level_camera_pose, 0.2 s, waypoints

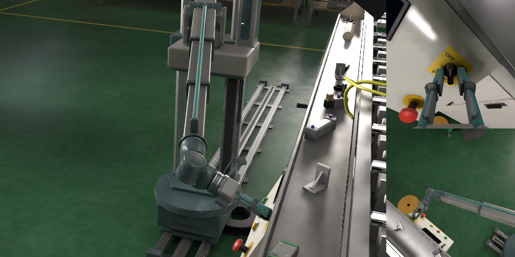R 224 782 1260, 87 40 -28, 6 -65 -76, 24. Camera 1583, 2 40 92, 100 -4 0
R556695565587540472506435424024

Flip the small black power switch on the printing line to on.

R556696565587540472506435424000
